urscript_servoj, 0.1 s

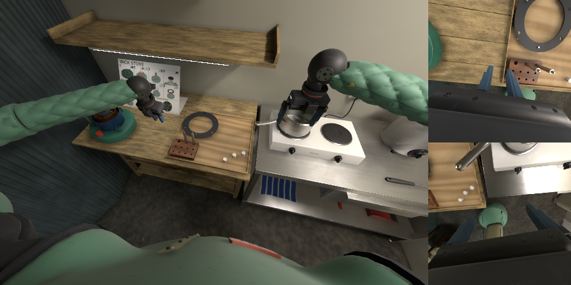R joints 71 61 -71 130 -95 98 -113, 586 -258 1124, 0 0 -100, 0 -100 0, 110. L joints 59 65 -71 119 66 -79 40, 683 332 991, 20 -4 -98, -24 -97 -1, 28. Torso joints 805. Base. Camera 136 7 1556, 60 5 -80, 9 -100 0
servoj([1.2448, 1.0702, -1.2363, 2.2713, -1.6653, 1.7040, -1.9731]) # right
rq_move(0) # right
servoj([1.0310, 1.1268, -1.2471, 2.0821, 1.1474, -1.3752, 0.6928]) # left
rq_move(190) # left
set_torso([0.805])
set_base([0.000, 0.000, 0.0000])

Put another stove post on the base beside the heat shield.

servoj([1.0053, 1.0476, -1.2542, 2.1126, 1.0573, -1.3985, 0.8451]) # left
set_base([0.000, 0.000, -0.0003])
